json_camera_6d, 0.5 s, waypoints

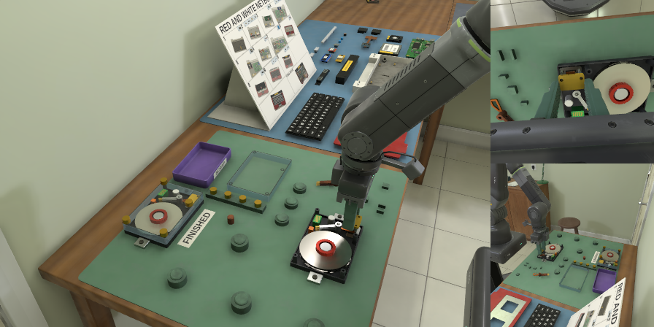R 203 101 822, 2 81 59, -42 54 -73, 33. Base. Camera 616, -2 -81 -59
{"arm": {"position": [0.203, 0.101, 0.822], "rotation": [0.906, 0.237, -0.351, -0.423, 0.540, -0.728], "gripper": 0.033}, "base": [0.000, 0.000, 0.000]}

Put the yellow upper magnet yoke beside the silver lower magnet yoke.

{"arm": {"position": [0.203, 0.111, 0.829], "rotation": [0.903, 0.241, -0.357, -0.430, 0.538, -0.725], "gripper": 0.000}, "base": [0.000, 0.000, 0.000]}
